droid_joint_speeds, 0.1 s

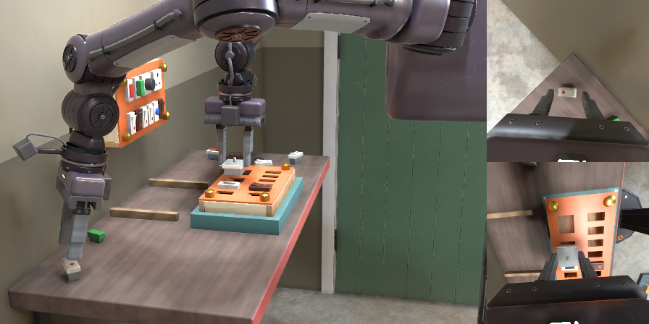R joints 109 12 -112 103 -68 12 90, 427 1 100, 4 1 -100, -100 -1 -4, 39. L joints 101 46 -119 79 -66 -2 -15, 591 354 55, 18 16 -97, 66 -75 0, 54. Torso joints 751. Base. Camera 98 1119 432, 26 -92 -28, -96 -26 -3

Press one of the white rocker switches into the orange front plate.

[0.00, 0.00, 0.00, 0.00, 0.00, 0.00, 0.00, 1.00, 0.00, 0.00, 0.00, 0.00, 0.00, 0.00, 0.00, 0.51, 0.000, 0.000, 0.000, 0.00]
